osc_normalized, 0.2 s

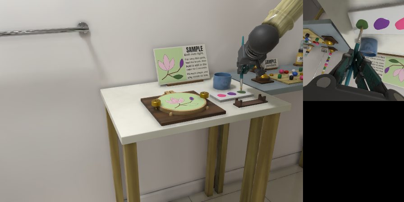R 619 -473 114, 51 -65 -57, 79 62 0, 11. Base. Camera 234 450 351, 65 -66 -37, -72 -69 -3

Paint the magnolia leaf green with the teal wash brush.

[0.003, 0.001, -0.016, 0.000, 0.000, 0.000, 1.00, 0.000, 0.000, 0.000]
